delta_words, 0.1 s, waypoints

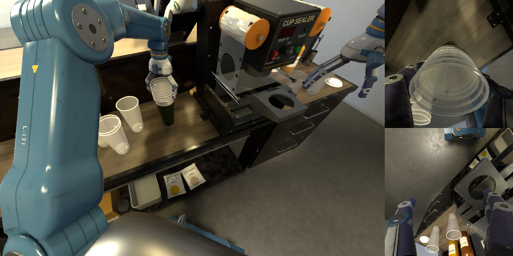R 426 286 391, 1 100 2, -93 0 37, 126, tips 0 -75 146, 12 74 147, -12 74 147. L -129 415 540, -6 99 -10, 91 1 -42, 86, tips 0 54 146, 12 -49 147, -12 -49 147. Camera 608, -1 77 64, 100 1 0

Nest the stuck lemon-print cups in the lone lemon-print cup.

R away 1 tipaway 0 L up 4 tipaway 0 close 15t500490500i500509500m500509500
